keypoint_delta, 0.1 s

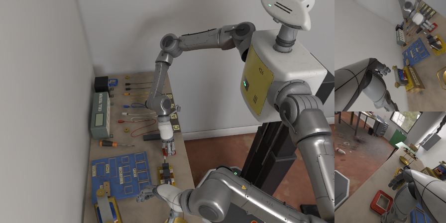R 10 1063 799, 1 100 -1, 17 -1 -98, 75, tips 11 5 134, 26 97 136, 7 97 135, -11 43 71. L -32 768 321, -44 87 -24, 61 9 -79, 104, tips 9 10 133, 25 -112 135, 6 -113 135, -11 -113 131. Base. Camera 1109, 0 71 70, 100 0 0

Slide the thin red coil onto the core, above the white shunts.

R500521500499500504501500496t500500500i500500500r500500501 L500500500t500500500i500500500m500500500r500500500 B500500500
